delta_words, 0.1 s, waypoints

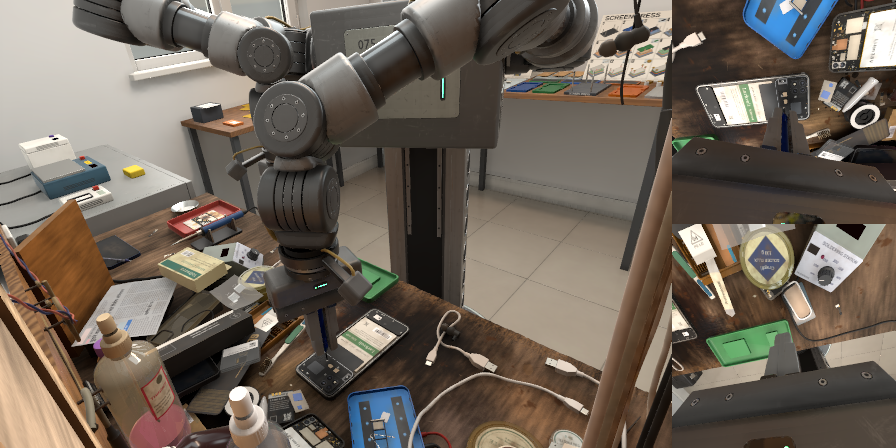R -108 333 635, 0 100 0, -68 0 73, 0. L -59 382 396, 0 100 0, -91 0 -40, 8. Base. Camera 425, -5 47 88, 99 11 0

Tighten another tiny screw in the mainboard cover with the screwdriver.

R right 0 tipaway 0 L down 3 cw 27 close 8 B500500500
